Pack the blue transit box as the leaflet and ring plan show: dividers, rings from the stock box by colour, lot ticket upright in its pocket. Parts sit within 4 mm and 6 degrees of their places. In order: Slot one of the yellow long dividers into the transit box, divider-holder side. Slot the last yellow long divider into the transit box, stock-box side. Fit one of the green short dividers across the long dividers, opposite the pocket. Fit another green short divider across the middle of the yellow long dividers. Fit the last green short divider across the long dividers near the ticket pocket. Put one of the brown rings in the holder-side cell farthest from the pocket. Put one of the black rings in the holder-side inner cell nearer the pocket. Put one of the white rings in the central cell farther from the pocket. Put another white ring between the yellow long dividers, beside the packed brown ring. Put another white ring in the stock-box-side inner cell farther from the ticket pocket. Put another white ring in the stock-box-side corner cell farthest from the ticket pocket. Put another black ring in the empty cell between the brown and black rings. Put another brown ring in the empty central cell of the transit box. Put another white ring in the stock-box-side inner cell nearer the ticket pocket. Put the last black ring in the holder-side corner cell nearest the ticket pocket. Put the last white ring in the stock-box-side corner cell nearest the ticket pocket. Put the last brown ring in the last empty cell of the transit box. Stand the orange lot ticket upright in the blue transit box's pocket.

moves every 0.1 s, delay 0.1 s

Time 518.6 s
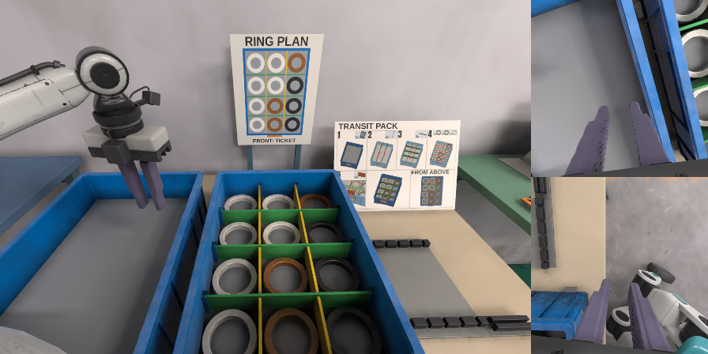C536 R580581255500600500491500400024e625524195 L436586342500600500599500487028e380538296

hold
hold
hold
hold
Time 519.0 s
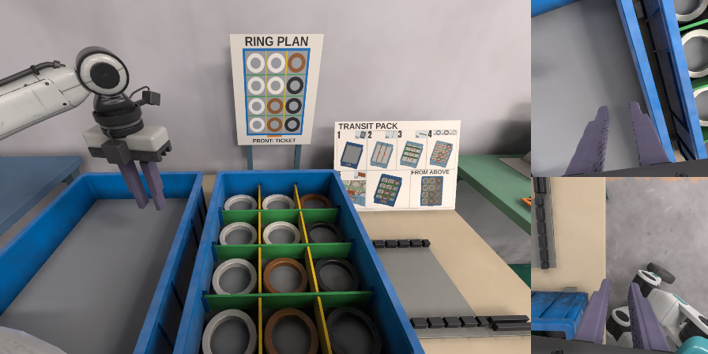C536 R580581255500600500491500400024e625524195 L436586342500600500599500487028e380538296

hold
hold
hold
hold
